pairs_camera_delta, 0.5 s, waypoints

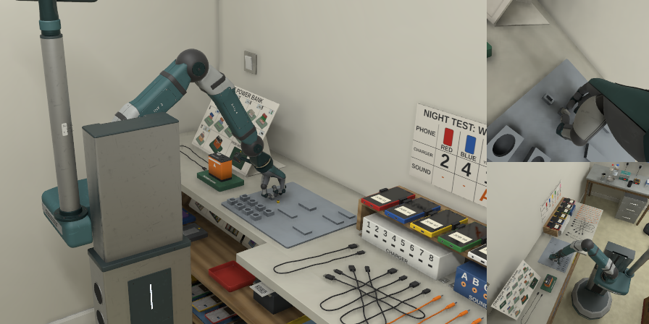R 102 126 2197, -5 96 28, 82 -12 56, 6, tips 18 32 107, 18 62 108, 6 43 74. Base. Camera 960, 0 -93 -38

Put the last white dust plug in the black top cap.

position x=+0 y=+0 z=+0 rotation rx=+0.0 ry=+0.2 rz=-0.1 grip=-6 thumb thumb_x=+0 thumb_y=+3 thumb_z=+0 index index_x=+0 index_y=-7 index_z=+0 middle middle_x=+0 middle_y=+0 middle_z=+0 | base forward=+0 left=+0 turn_left=+0.0
